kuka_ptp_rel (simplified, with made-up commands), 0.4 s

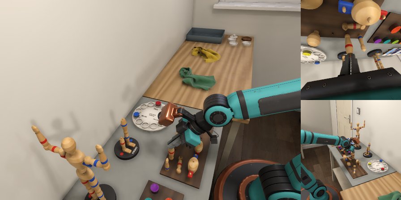R joints -19 -25 136 11 29 -16, 491 167 109, 57 29 -77, -45 89 0, 4. Camera 324 562 679, 41 -66 -63, -88 -48 -7

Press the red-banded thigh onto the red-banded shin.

PTP_REL {A1 0.44, A2 4.29, A3 -7.94, A4 -1.06, A5 3.70, A6 1.29}
GRIP(0.0)
